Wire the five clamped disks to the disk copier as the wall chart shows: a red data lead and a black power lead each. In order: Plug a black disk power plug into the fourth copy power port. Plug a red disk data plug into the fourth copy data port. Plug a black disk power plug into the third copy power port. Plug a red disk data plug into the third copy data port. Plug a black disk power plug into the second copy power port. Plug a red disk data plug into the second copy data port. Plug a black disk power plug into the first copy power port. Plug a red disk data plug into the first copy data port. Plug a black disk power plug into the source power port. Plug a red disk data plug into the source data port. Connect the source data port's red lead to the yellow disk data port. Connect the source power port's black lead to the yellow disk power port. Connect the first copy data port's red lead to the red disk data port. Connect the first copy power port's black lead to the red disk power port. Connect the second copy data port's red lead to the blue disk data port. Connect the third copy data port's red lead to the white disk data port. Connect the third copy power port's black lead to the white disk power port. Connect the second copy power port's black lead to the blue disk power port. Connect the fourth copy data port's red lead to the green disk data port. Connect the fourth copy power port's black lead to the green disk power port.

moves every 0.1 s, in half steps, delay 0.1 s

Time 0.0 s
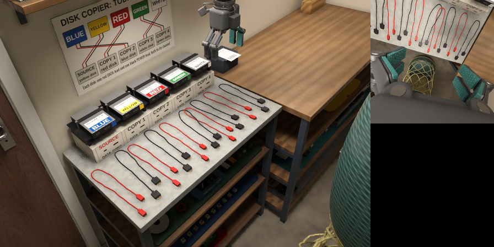C540 R526622486501600500572500569112e638523490

hold
B500500505
B501500516
B503500531
R495500498 B504500546
B504500557
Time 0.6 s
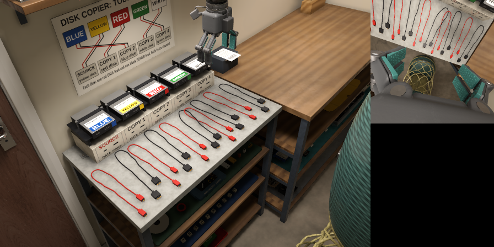C540 R515622477500600500566500575112e626523491

R497500497 B505500564
R500500496 B506500568
B505500567
B505500562
R502498499 B505500553
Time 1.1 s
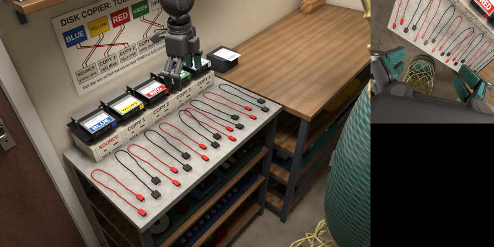C540 R489622445501600500545499589112e593522487

B503500541
B502500527
R503498501 B501500511
R503498503
hold
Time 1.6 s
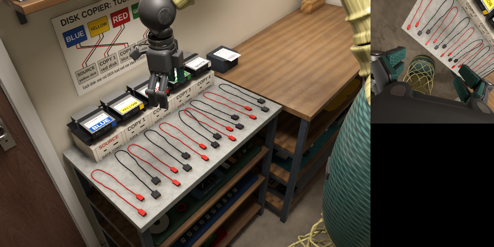C540 R482622434501600500537499593112e582522484

hold
hold
hold
hold
R504502505500498500500
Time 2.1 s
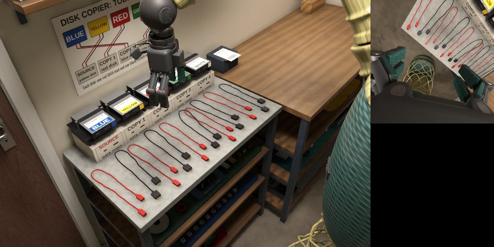C540 R482622434501600500537500593112e583522484

R511506511500492500500
R526514528500482500500
R545522549500472500500
R561530566500460500500e551530581
R569534576500450500500e560542597
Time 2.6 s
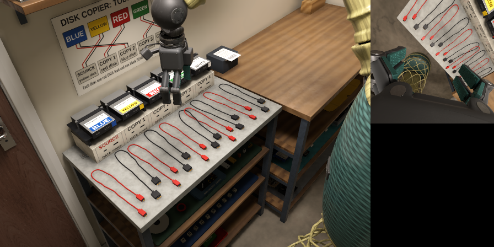C540 R492627444500600500516500599112e591526496

R571538581500444500500e566550601
R571540581500442500460e571556597
R573542581502438499460e574566593
R573542581502436499460e577572590
R573542581502436499460e581576584
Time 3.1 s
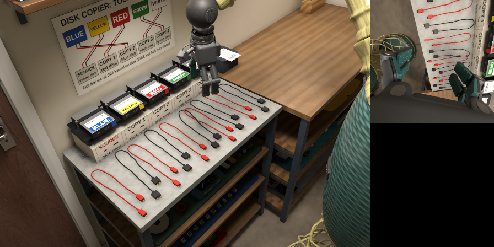C540 R512638467500600500459500591072e611544524

R573544581502434499467e586584580
R572544579502434499500e587590573
R570546580502432499500e590596565
R570548580504432499500e592604558
R570548580504434499500
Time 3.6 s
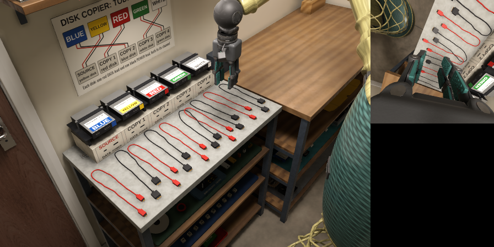C540 R532651490499600500412500547039e637571544

R570548578502434499500
R568550574502436499500
R562548568504442499500
R555548562504448499500
R551548559504452499500
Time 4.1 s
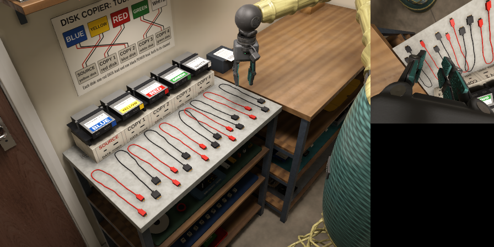C540 R549665510499600499400499490039e663607552

R550548555504454499500
R550548555503456497500e555642491
R551556557503456497500e556638478
R551568559504454499500e559634466
R547570552504458499500e557598464
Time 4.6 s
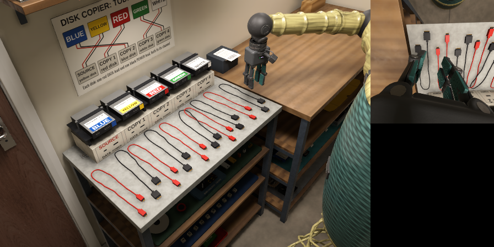C540 R563681525499600499415499448039e680648548

R538568541503466497500e547544473
R525556525503480497500e532508483
R514544514502492499500e523498489
R505530507e512502493
R503520501e503504497
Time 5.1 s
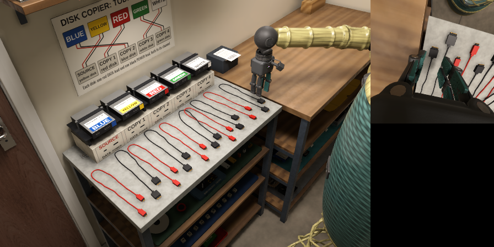C540 R569696532499600499425499434039e689654542

R501510502e499502498
R500506500e496500500
hold
hold
hold
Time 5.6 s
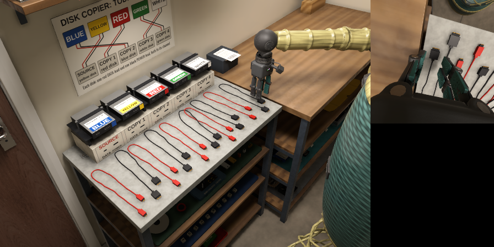C540 R569697532500600500425500434039e689654542

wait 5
R499498498
hold
hold
R494512502500496500496
R489524504500492500500
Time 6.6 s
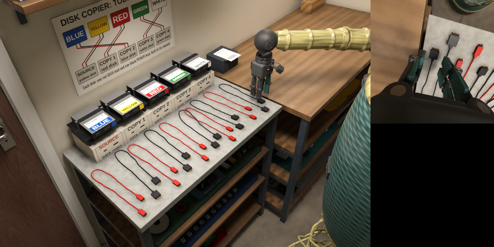C540 R569698532499600500425499433037e688654543

R493528503
R497526499
R499518498
R500512500
hold
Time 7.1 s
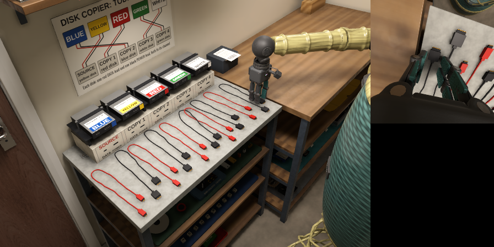C540 R568705533500600500427500432035e688652543

R501502497
R499500498500500500465
hold
hold
hold
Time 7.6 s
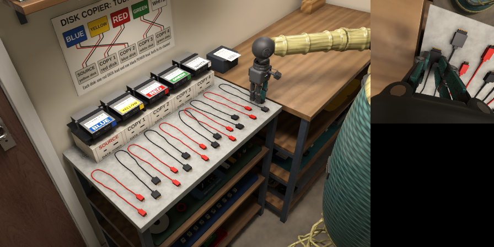C540 R568705533500600500427499432023e688652543

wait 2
R499496498
R499492498
R500482500
R496472500502504499500
R489464500500522500500
